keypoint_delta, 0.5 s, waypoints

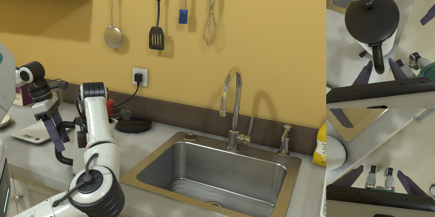R -166 506 809, 0 100 0, 30 0 -95, 128. L -328 501 1058, 31 95 1, 3 0 -100, 60. Camera 612, 1 33 95, 100 -3 0

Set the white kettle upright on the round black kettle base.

R500500500 L486534501577458501578457501
